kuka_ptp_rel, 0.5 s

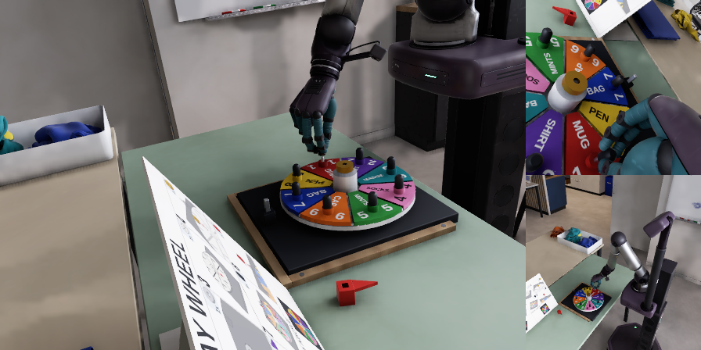R joints -28 33 -30 135 120 38 -143, 412 81 95, 0 0 -100, 82 57 0, 6, tips 15 35 124, 24 56 125, 6 57 125, -10 43 56, -22 42 51. Torso joints 719. Base. Camera 758 813 448, -25 -86 -45, -93 34 -12

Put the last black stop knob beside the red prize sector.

PTP_REL {A1 -0.10, A2 2.58, A3 0.10, A4 -0.16, A5 2.93, A6 1.85, A7 -2.34}
GRIP(0.0)
